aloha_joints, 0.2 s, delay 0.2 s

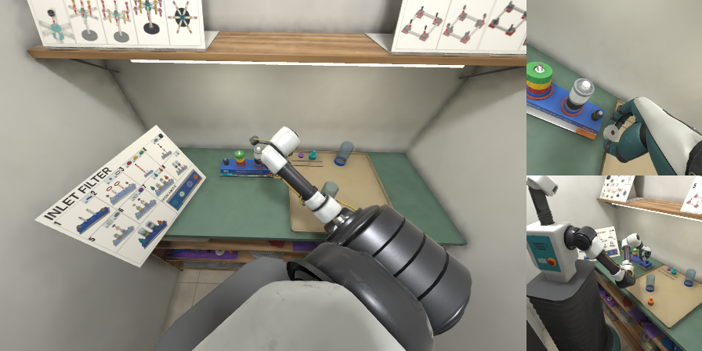R joints 5 33 114 4 -94 54, 427 -433 124, 0 0 -100, 67 -74 0, 23, tips 15 27 124, 24 64 126, 6 66 125, -10 41 58, -22 41 52. Torso joints 392. Base. Head -38 50. Camera 57 -53 669, 50 -39 -77, -62 -79 1
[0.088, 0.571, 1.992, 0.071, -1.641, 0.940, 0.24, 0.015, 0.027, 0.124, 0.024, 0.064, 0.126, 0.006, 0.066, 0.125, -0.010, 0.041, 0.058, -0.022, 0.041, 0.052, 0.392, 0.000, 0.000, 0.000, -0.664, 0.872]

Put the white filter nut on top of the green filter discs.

[0.385, 0.237, 1.869, -0.196, -1.744, 0.644, 0.08, 0.017, 0.036, 0.123, 0.023, 0.059, 0.124, 0.006, 0.063, 0.124, -0.010, 0.042, 0.056, -0.021, 0.041, 0.052, 0.392, 0.000, 0.000, 0.000, -0.664, 0.872]
